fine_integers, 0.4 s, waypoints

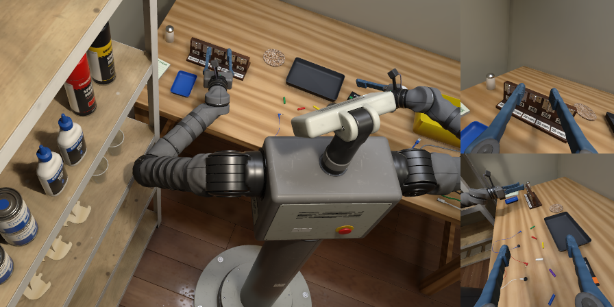R 474 -249 168, 47 69 -55, 82 -57 -2, 124. L 688 201 127, 99 -9 -13, -9 -100 4, 55. Camera -526 396 1495, 50 -13 -86, -7 -99 11
47389,-24905,16808,-21568,-11119,-11469,12400,68811,20066,12690,22960,-645,20153,5529

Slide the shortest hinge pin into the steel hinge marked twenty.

47387,-24908,16804,-21576,-11120,-11468,12400,64290,20388,16959,25961,-1149,16637,8648
